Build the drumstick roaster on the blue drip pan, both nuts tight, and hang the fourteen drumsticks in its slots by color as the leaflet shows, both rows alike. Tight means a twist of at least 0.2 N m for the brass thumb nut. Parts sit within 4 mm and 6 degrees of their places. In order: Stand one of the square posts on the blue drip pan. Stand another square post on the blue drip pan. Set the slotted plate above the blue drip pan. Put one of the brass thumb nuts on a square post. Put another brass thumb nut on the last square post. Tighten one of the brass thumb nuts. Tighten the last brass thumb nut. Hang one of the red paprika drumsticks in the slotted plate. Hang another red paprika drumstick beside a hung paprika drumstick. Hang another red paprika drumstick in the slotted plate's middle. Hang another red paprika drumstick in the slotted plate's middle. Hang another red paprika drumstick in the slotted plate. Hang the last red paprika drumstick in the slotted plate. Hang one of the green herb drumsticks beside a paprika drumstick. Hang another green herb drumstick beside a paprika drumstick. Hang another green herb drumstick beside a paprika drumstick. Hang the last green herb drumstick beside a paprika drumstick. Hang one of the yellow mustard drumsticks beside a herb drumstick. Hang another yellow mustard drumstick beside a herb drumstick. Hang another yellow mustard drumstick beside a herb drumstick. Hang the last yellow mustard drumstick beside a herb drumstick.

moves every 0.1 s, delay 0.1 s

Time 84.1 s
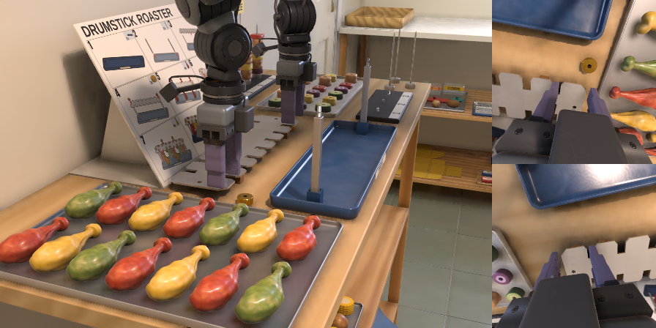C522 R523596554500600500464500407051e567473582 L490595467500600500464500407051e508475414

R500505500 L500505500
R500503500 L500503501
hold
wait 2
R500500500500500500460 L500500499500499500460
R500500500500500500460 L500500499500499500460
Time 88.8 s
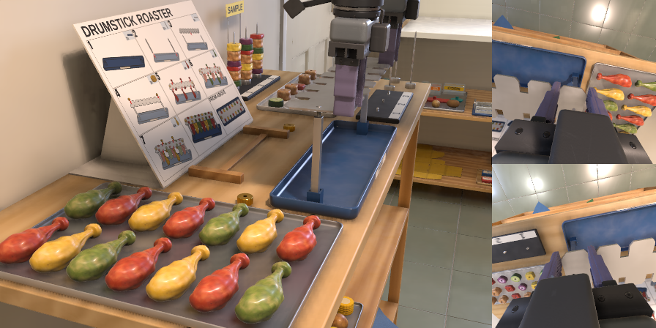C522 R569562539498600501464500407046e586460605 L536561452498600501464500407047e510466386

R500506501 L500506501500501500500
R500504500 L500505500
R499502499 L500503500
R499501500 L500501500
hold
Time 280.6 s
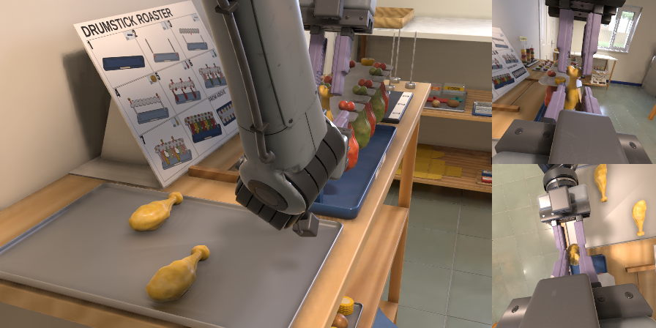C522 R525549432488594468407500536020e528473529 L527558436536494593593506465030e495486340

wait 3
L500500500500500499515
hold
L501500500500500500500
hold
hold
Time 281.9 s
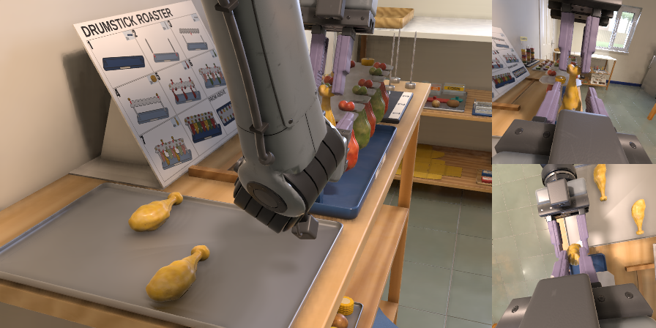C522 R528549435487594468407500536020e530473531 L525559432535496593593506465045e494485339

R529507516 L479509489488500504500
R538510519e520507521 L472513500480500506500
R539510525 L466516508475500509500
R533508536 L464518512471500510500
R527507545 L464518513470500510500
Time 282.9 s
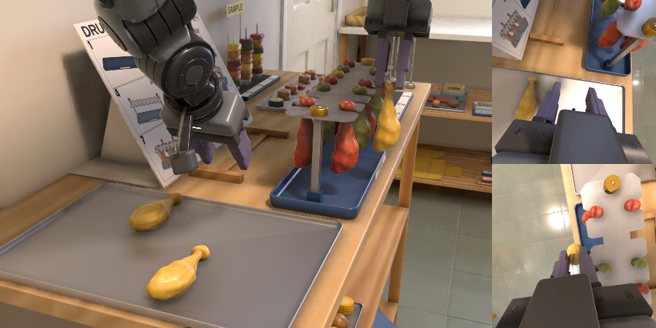C522 R557557477487594468407500536020e576461571 L489576439520583552593501463045e469465349

R519505552e581475515 L461514509469499511500
R516505550e559472507 L461514509470499511500
R509504542 L466516508474499510500
R501503532 L475520506480499508500
R497502520 L486521503488499505500
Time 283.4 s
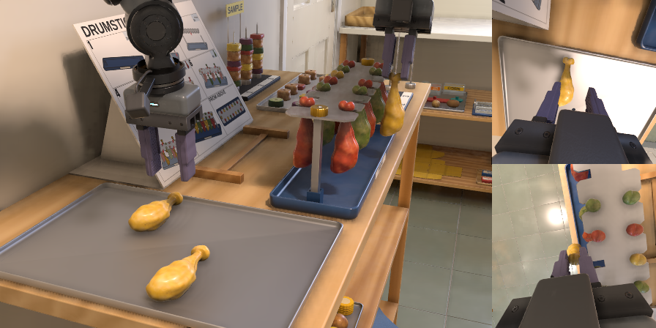C522 R563559501487594468407500536020e605448576 L469584443502600505593500465045e461468382

R495501512 L495518502495499502500
R496501506 L500512500
L501505500499500500500
hold
hold
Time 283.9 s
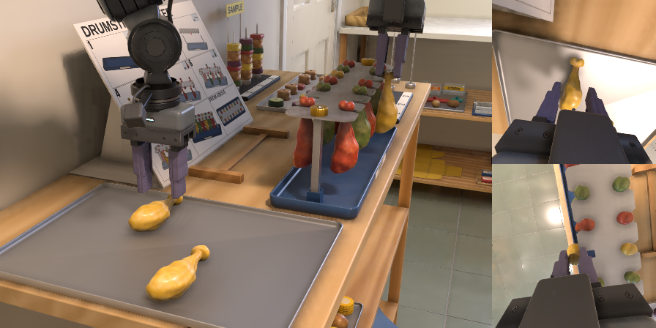C522 R562559505487594468407500536020e606447576 L468589443500600500594500465045e463471387

hold
R499500500 L501502501500501500495
R497500501 L501504501500502500500
R494499502 L501507502501503500500
R491499503 L500510502500503500500
R489500504 L500511502500502500500
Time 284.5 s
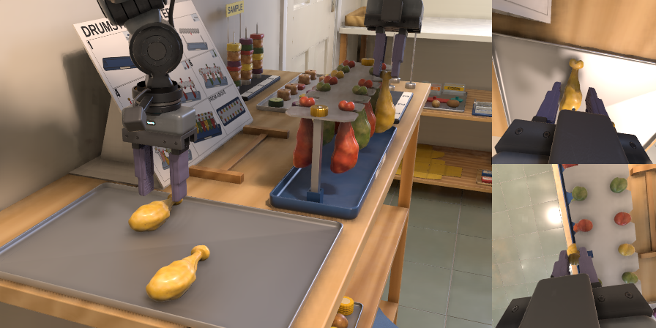C522 R559559505487594468407500536020e604448577 L468593444500600500592500462045e464472389

R488501505 L500511502
R490502503 L500510500500501500500
R493502503 L500509500
R496502502 L501507501
R499502501 L500505500
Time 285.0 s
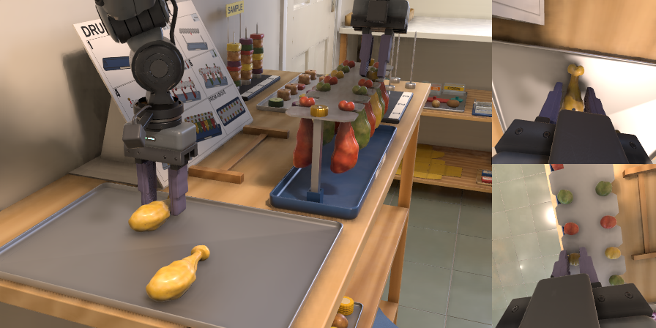C522 R554560507487594468407500536020e601449577 L469598444500600500592500460040e466475391

R500501500
hold
L500500500
hold
R500500500500500499512 L500500500500500500496
hold
L500500500500500500496
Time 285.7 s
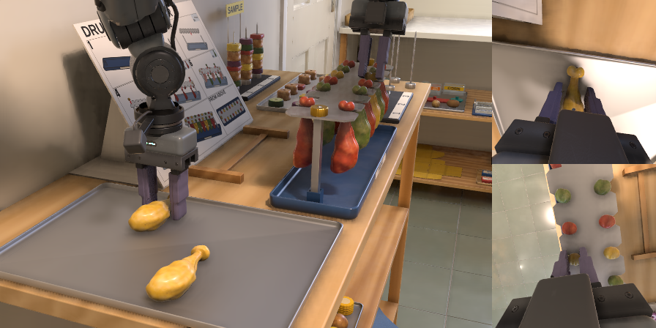C522 R554561507488594468407500536020e600449577 L469598444500600500592500460040e466476392

L500500500500500500496
hold
L500500500500500500496
hold
L500500500500500500496
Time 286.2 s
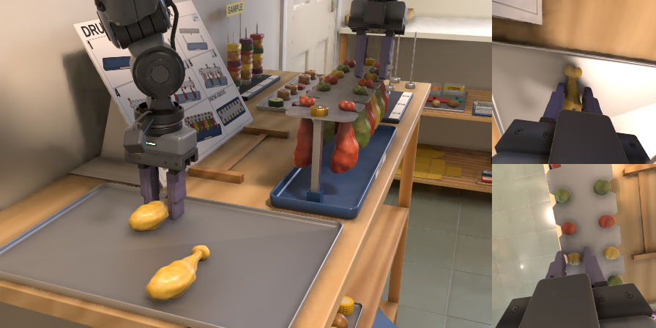C522 R554561507488594468407500536032e600449577 L468598444500600500592500460031e466476392

R500499500 L500499500500500500505
R500496500 L500495500
R500492499 L500488500
R497487497 L501480500502500499500
R491484492 L503475500505500498500e489484482
R483487482 L508476500511500496500
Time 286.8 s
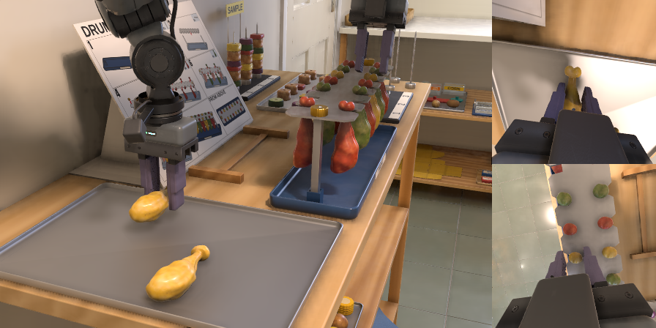C522 R553556506488594468407500536032e600447577 L469592444501600502592500460031e463471386

R475492473e461512499 L513479501518500493500
R470495466e449515496 L518481499523500490500
R466496464e444517491 L521482500527500489500
R466497463e444518486 L522483501530500489500
R467497463e445516482 L522482501530500489500
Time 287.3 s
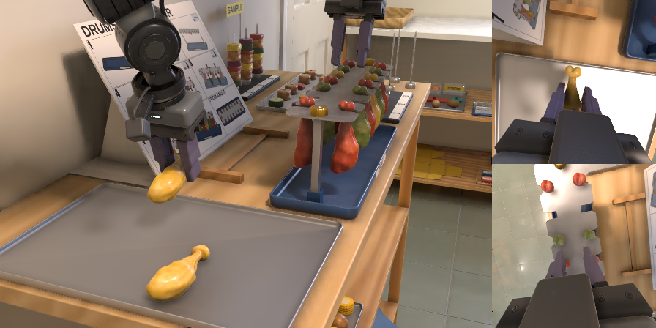C522 R536552487488594468407500536032e573456573 L479580445518587546592502461031e466467358

R466497464e447513478 L521481500529500489500
R466497464e449511474 L520480500530500489500
R466497464e453510472 L520480498530500489500
R467497464e457508469 L521480497529500489500
R466496463e460507467 L521479497529500489500
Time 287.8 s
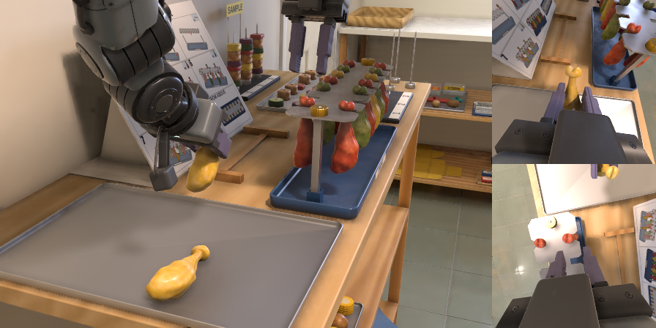C522 R519551469488594468407500536032e546462558 L490570445531550581592504462031e476471344

R467496464e463505466 L520479496529500490500
R471497466e469504468 L519481497527500490500
R475498469e474502470 L518483500524500491500
R482499474 L515489505517499494500
R488499479500500501500 L511494510509499497500
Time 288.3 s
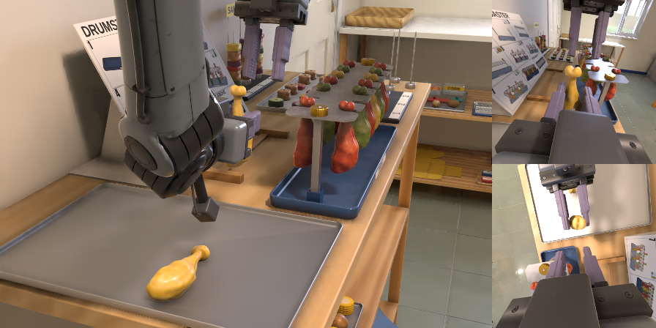C522 R502549449488594468407501536032e529464540 L500559444535498593593506465031e488485345

R493500486 L507497511504500499500
R496500492 L504499509
R499500496
hold
R500500500 L500500500
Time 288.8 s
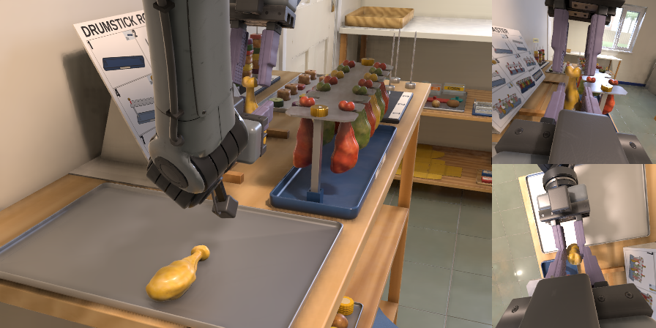C522 R500549444488594468407500536032e527465536 L502558448535494593593506465031e489487347

hold
R500500500500500500496
hold
R500500500500500500496
hold
R500499500500500500496
hold
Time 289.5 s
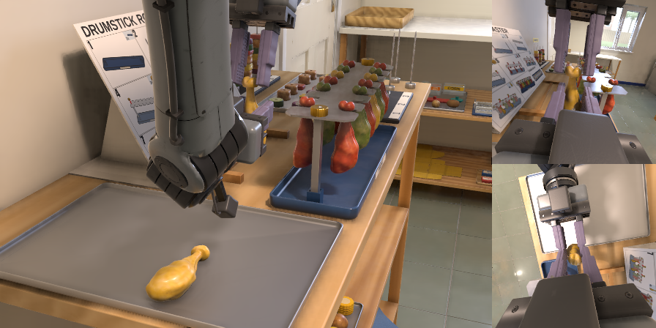C522 R500549444488594468407500536024e527465536 L502558448535494593593506465031e489487347

R500500500500500500496
hold
R500500500500500500496
L500500500500500499505
R500500500500500500496
R500500500500500500505
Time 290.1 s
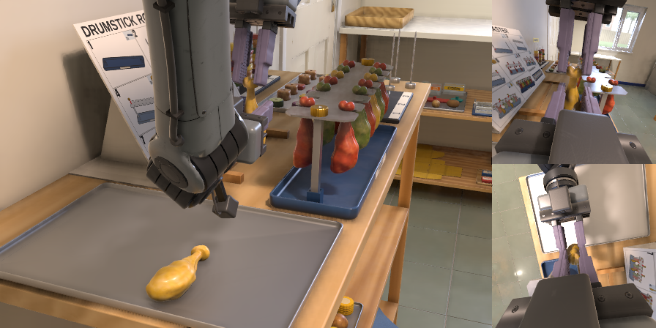C522 R500549444488594468407500536020e527465536 L502558448535494593593506465030e489487347

hold
hold
hold
hold
L500500500500500500515
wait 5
R500500501 L499500497
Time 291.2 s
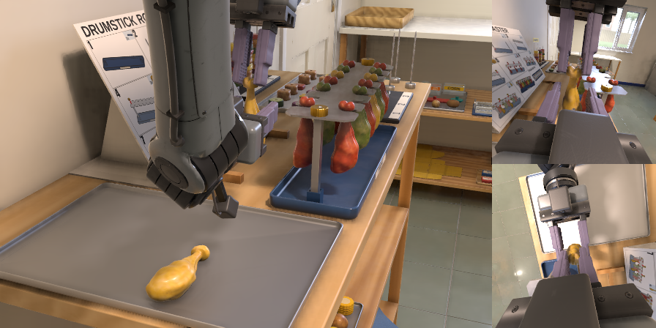C522 R500549444488594468407500536020e527465536 L502558448535494593593506465045e489487347

R501500503 L497500493
R502500506 L494502486498500501500
R504501510 L491505478495500502500
R505503513 L489508475489500504500
R507507516 L489513476481500507500
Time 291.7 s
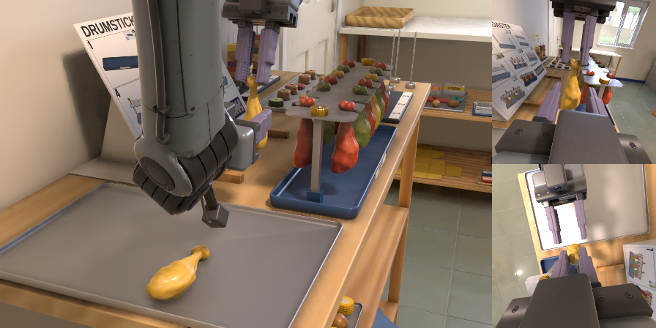C522 R502549448488594468407500536020e530465540 L499560439535504593593506465045e487481342

R508510521 L489516477474500510500
R510511524 L489518476471500511500
R511511526e517498520 L489518475470500511500
R511509527e518495521 L489518475470500511500
R510507528 L488517475470501511500
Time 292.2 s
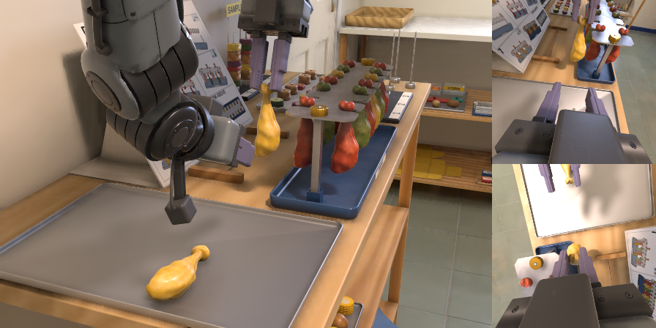C522 R507555462488594468407500536020e539464551 L493570425528558577593504462045e479463333

R511507529 L488517474469500511500
R511507528 L488516473469500511500e489488505
R511506525 L488515473470500511500e487494512
R511505519 L486515473470500511500e486501518
R512503513 L488515473470499511500e485507524
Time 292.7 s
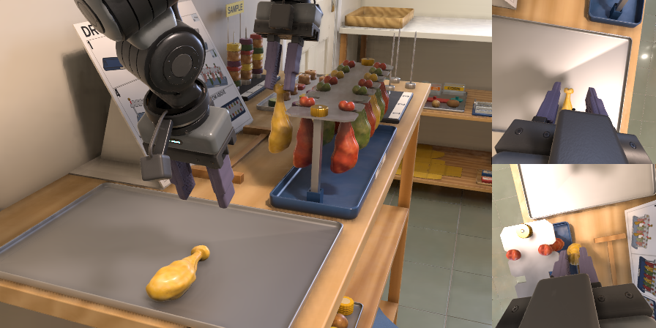C522 R513559476488594468407500536020e551463561 L486579410512594531592501461045e473457337

R512502508 L488516477474499510500
R511501505 L491519484481500508500
R509501503 L495521490488500505500
R507500501 L499518496
R504500501 L499511499498500500500
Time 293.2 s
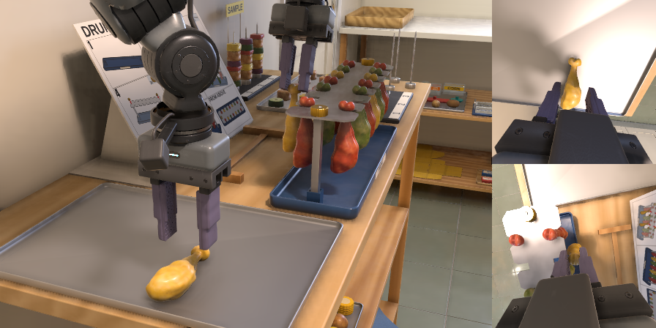C522 R519559479488594468407500536020e555462564 L482588402500600501592500461045e469464349

L500505500499500500500
hold
hold
hold
R501499500 L500501500500500500495
R503499499 L500504501
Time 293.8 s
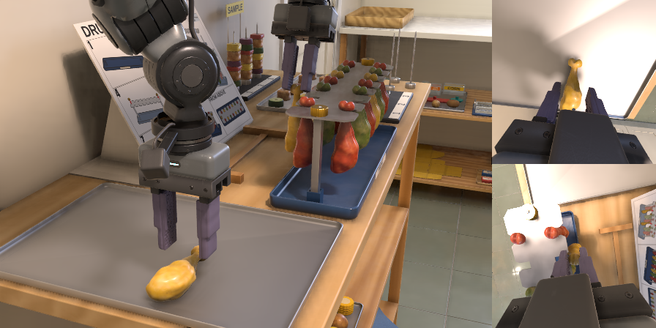C522 R519559479488594468407500536020e556462564 L482590402500600500592500461045e469465350

R506500498 L500508502
R509500496 L499510502500501500500
R511500495 L499510501
R512500495 L500511500
R510501496 L501511500
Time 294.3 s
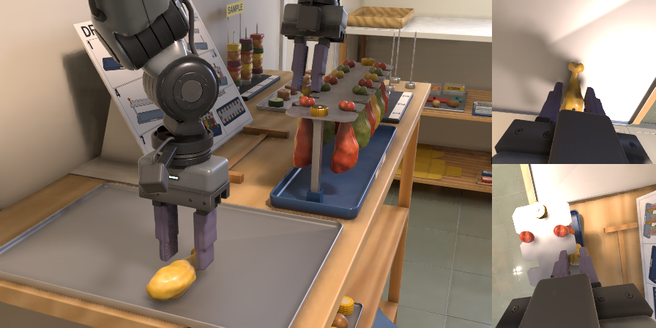C522 R525559476488594468407500536020e558464564 L482596402500600500592500460040e469469352

R507502498 L500509501
R504502499e499499500 L499506501
R502502500 L499505500
hold
hold
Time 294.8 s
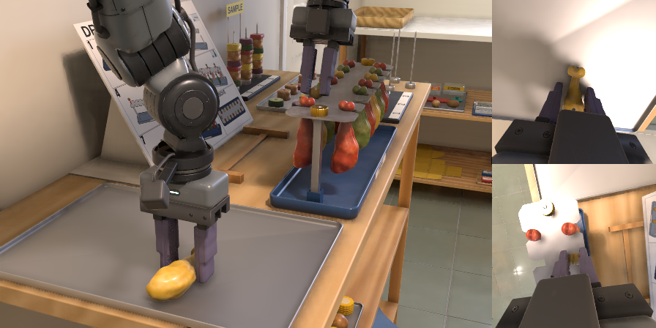C522 R526560476488594468407500536020e558464564 L482598402500600500592500460040e470471354

hold
R500500500500500500512 L500500500500500500496
hold
L500500500500500500496
hold
hold
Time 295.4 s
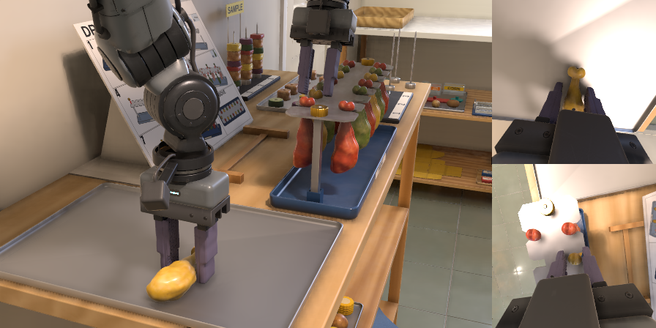C522 R526561476488594468407500536032e558464564 L482598402500600500592500460036e470471354

L500500500500500500496
hold
L500500500500500500496
hold
L500500500500500500496
R500499500 L500499500500500500505
R500497500 L500494500
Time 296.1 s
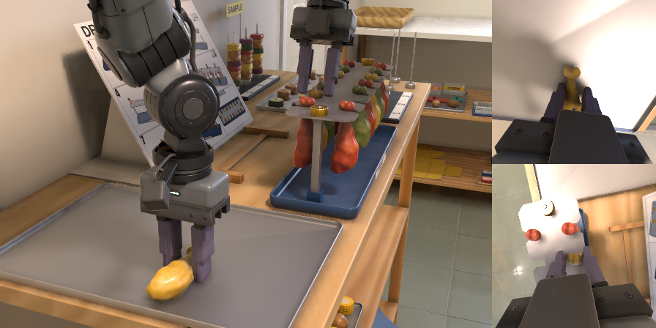C522 R527560476488594468407500536032e558464564 L482598402500600500592500460031e470471354

R500495500 L500488500e497491496
R500491500 L502481501502500499500e496486491
R500487499 L504475503505500498500
R500487494 L512475507511500496500
R500489488 L519478513518500493500
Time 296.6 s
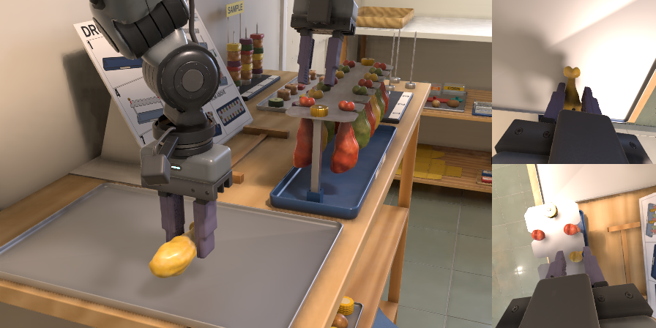C522 R526554475488594468407500536032e557462565 L486586405505599512592501460031e470463346

R501492479 L525482517524500490500
R500494473 L528483520528500489500
R501495469 L529482520529500489500
R501496469 L529481520529500490500
R501497469e475509476 L528481519530500490500
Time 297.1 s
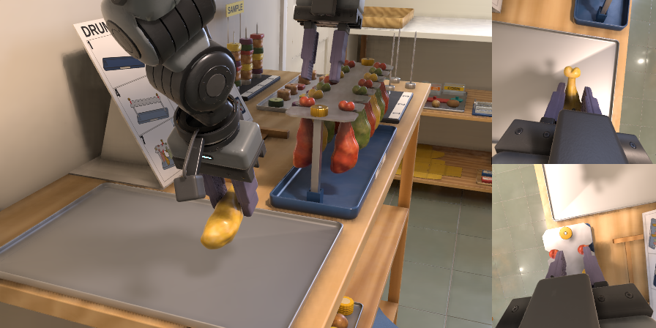C522 R527551461488594468407500536032e547467556 L499577415521581555592503461031e478460332

R501496469 L528481518530500489500
R500496469 L529480518529500489500e508516502
R501496469 L529479518529500489500
R500496470 L528479517529500489500
R500497473 L527479515529500489500
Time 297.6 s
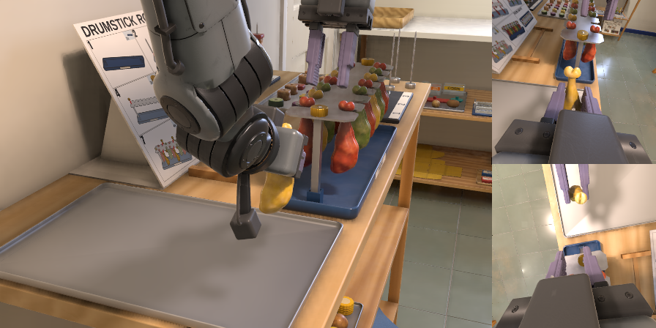C522 R527549443488594468407500536032e535472540 L515566425534534588593505463031e484470333

R498498478 L525480515527500490500
R496499483 L524483516523500492500
R495500487 L519488517516500494500
R496500489 L513493516509500497500
R497500491 L507497513504500499500
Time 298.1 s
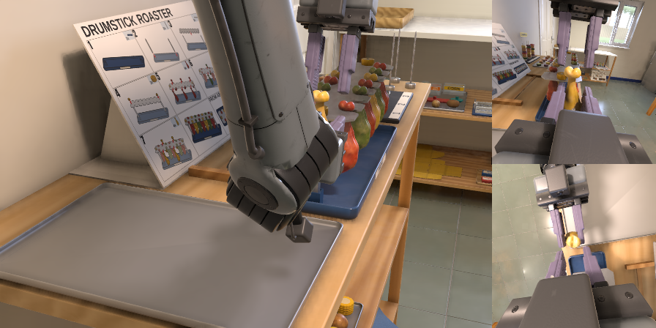C522 R526549434488594468407500536032e530474531 L526558433536495593593507465031e494485339

R498500494 L504499509
hold
L500500501
R500500500
hold
R500500500500500500496
R499500499
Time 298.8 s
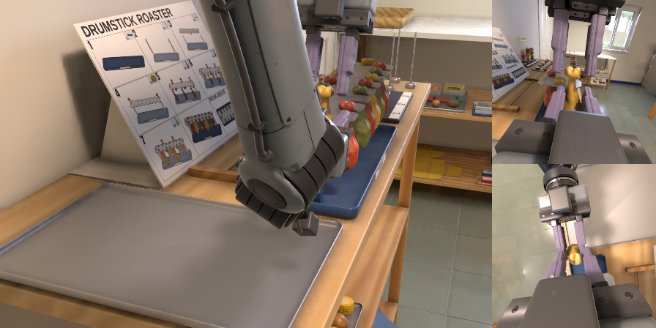C522 R525549432488594468407500536032e529474529 L527558436536494593593507465030e494486340

R499501499500500500496
R499501499
hold
R500500500500500500496
hold
R500500500500500500496
hold
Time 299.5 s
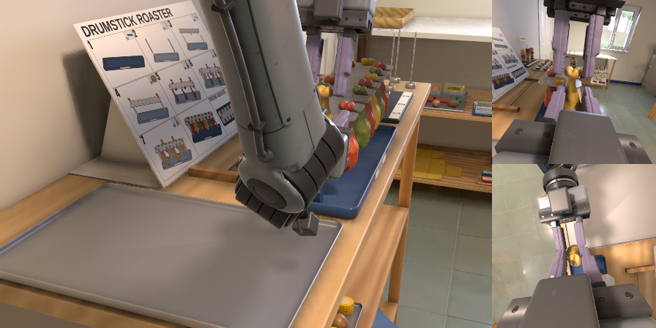C522 R525549432488594468407500536028e529475529 L527558436536494593593507465030e494486340

hold
R500500500500500500496
hold
R500500500500500500496
hold
R500500500500500500496
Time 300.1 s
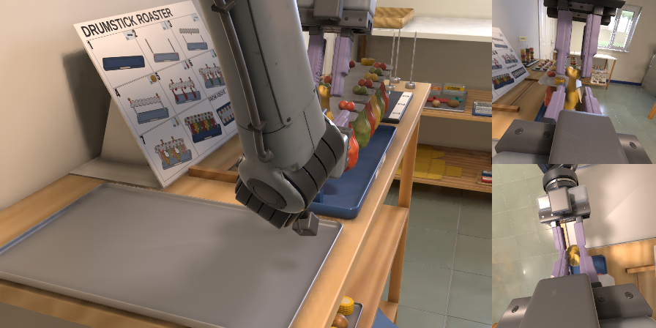C522 R525549432488594468407500536020e529475529 L527558436536494593593507465030e494486340

L500500500500500500505
R500500500500500500496 L500500500500500500515
R500500500500500500505
hold
hold
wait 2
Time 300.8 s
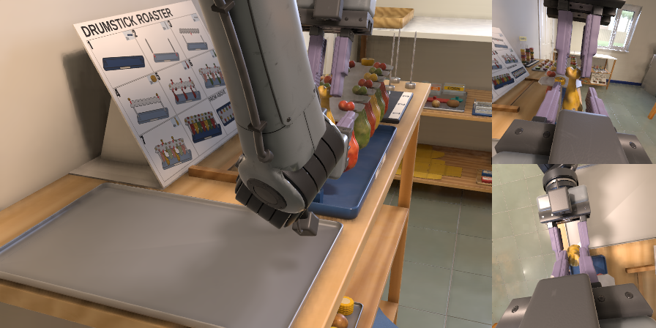C522 R525549432488594468407500536020e529475529 L527558436536494593593507465045e494486340

R501500502 L499500498
R502500506 L498500494
R508501510e504497510 L496501488499500500500
R519503513e509499514 L493501482498500500500
R530506516e516505518 L492499481493500502500
R539510518e523509521 L494497484487500504500
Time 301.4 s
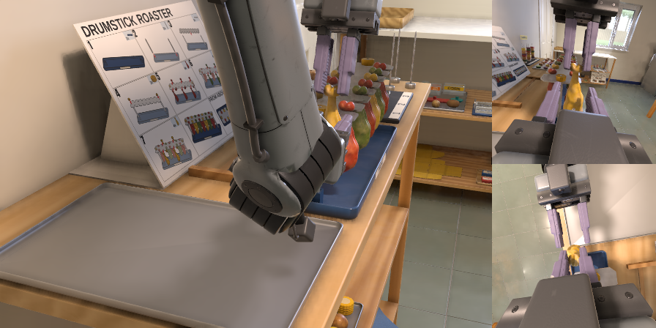C522 R533551438488594468407500536020e534475535 L525558429536500593593506464045e492481336

R539512524e529506529 L494494486481499506500
R533512535e535498539 L495493488477499507500
R525512542e539489545 L496492489476500507500
R518511545e541483544 L497491490475500507500
R510509540e535481536 L496491489475500508500
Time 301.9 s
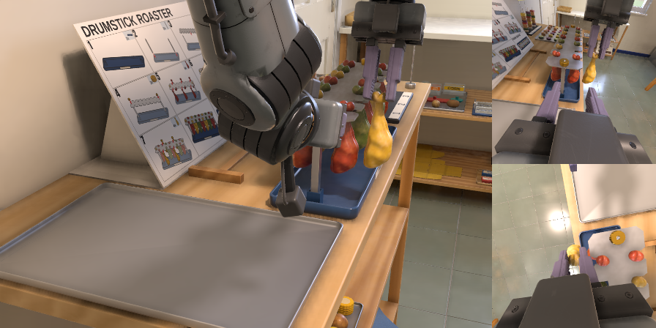C522 R548557455488594468407500536020e553472556 L522554423532538587593503464045e486458324

R501506530 L496492488476500508500
R495503521 L495493490480499506500
R495502513 L496495493486499504500
R497501507 L499497496493500503500
L499499498497500501500
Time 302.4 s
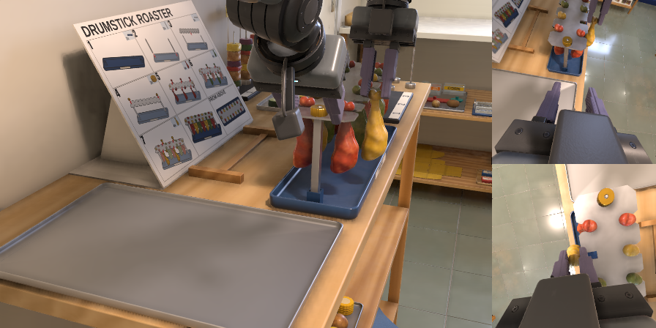C522 R548559468488594468407500535020e561466564 L520551417525570567594500465045e487448319

hold
hold
hold
hold
R498500500
R497500501
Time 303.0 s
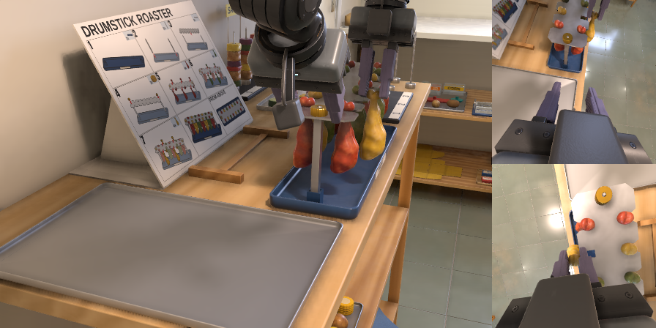C522 R548559468488594468407500536020e561466564 L520550417525571566594500465045e487448319

R494500502
R491500503
R488500504
R488500504
R490501504
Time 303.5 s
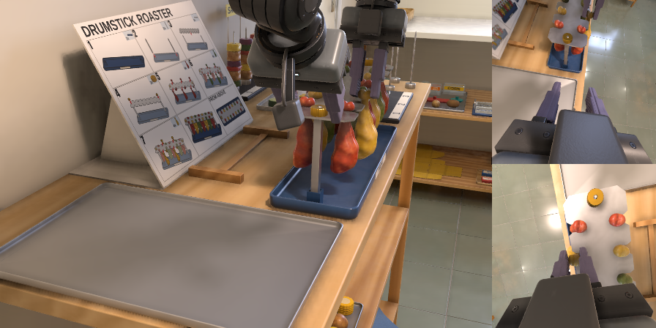C522 R543560470488594468407500536020e559465564 L520550417525571566594500465045e487448319

R493502504
R496503503
R498502502
hold
hold
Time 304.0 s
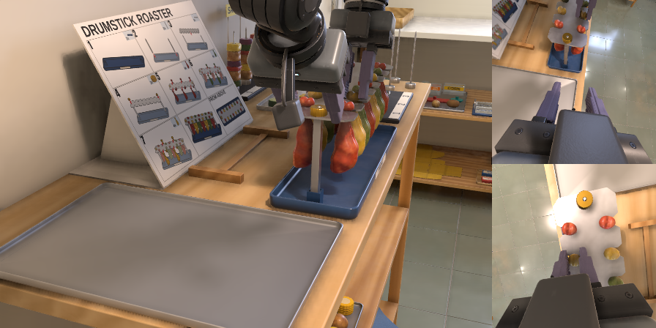C522 R541561471488594468407500536020e559465564 L520550417525571566594500465045e487448319

R500500501500500500525
hold
hold
hold
hold
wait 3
